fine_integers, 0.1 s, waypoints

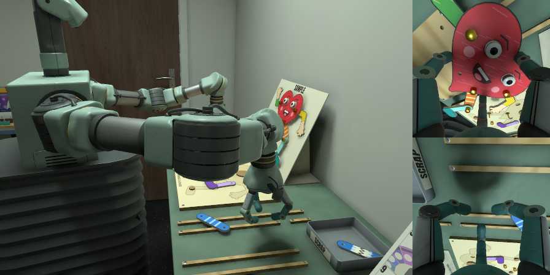R 478 -337 46, 5 -2 -100, -76 65 -5, 40, tips 0 -28 132, 24 14 132, -24 14 133. L 611 288 59, 0 0 -100, 98 -21 0, 119, tips 0 71 147, 58 -29 148, -59 -29 148. Base. Camera 118 -885 477, 33 89 -32, 94 -35 0
47777,-33687,4612,-12913,28211,-611,4023,0,-2820,13224,2446,1401,13235,-2414,1411,13260,61081,28839,5890,-24419,-19743,-50,11879,0,7120,14743,5816,-2896,14769,-5907,-2947,14776,0,0,0

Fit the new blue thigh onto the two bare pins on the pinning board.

39861,-28438,3151,-8153,30392,154,3988,0,-2904,13225,2459,1400,13227,-2326,1373,13152,61096,28837,5920,-24415,-19758,-89,10370,100,5510,14946,4229,-1554,14880,-4696,-1955,14878,-17,2,1
